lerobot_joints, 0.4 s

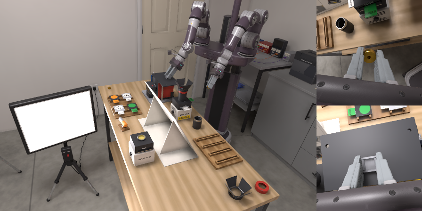R joints -16 38 17 94 -79 25 -62, 576 -141 210, 50 -29 -82, -50 -87 0, 28. L joints -9 -18 95 68 40 -1 96, 482 124 187, 57 -8 -82, -67 -61 -41, 24. Torso joints 816. Base. Camera 1696 623 810, -68 -51 -53, -62 79 4
{"right_j1.pos": -15.5, "right_j2.pos": 38.0, "right_j3.pos": 17.0, "right_j4.pos": 93.7, "right_j5.pos": -79.3, "right_j6.pos": 24.8, "right_j7.pos": -62.4, "right_grip.pos": 30, "left_j1.pos": -9.0, "left_j2.pos": -18.1, "left_j3.pos": 94.9, "left_j4.pos": 68.4, "left_j5.pos": 39.6, "left_j6.pos": -0.6, "left_j7.pos": 95.8, "left_grip.pos": 26, "t1.pos": 815.8, "forward.pos": 0.0, "left.pos": 0.0, "turn_left.pos": 0.0}

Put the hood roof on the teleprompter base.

{"right_j1.pos": -13.7, "right_j2.pos": 32.9, "right_j3.pos": 22.4, "right_j4.pos": 96.5, "right_j5.pos": -87.7, "right_j6.pos": 23.6, "right_j7.pos": -55.0, "right_grip.pos": 0, "left_j1.pos": -9.0, "left_j2.pos": -18.3, "left_j3.pos": 94.9, "left_j4.pos": 68.4, "left_j5.pos": 39.6, "left_j6.pos": -0.7, "left_j7.pos": 95.8, "left_grip.pos": 1, "t1.pos": 815.9, "forward.pos": 0.0, "left.pos": 0.0, "turn_left.pos": 0.0}
